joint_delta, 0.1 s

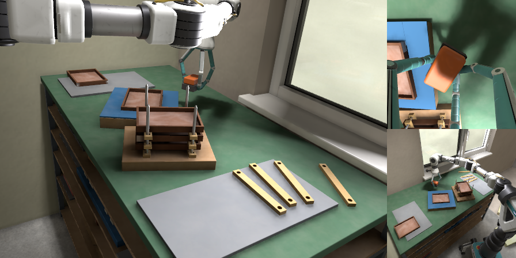R joints 87 71 -78 53 -92 95 -80, 547 -620 897, -1 7 -100, -48 -88 -6, 36, tips 0 -42 199, 6 15 194, -5 15 194. Torso joints 298. Base. Camera -606 -572 1290, 90 -4 -44, -1 -100 8

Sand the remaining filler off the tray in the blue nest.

R490508507524515491640485t500533492i489477492m511477492 B500500500
